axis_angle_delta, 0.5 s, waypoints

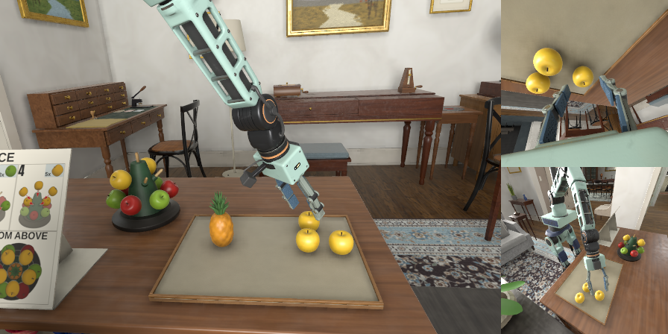R 606 -383 79, 36 -35 -86, 69 72 0, 70. Base. Camera -77 -361 417, 93 14 -33, 14 -99 -5

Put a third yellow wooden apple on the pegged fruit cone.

position: 0.5 -0.6 -3.6; rotation: -0.44 -0.88 0.19 0.2; gripper: 7.0
base: 0.0 0.0 0.0
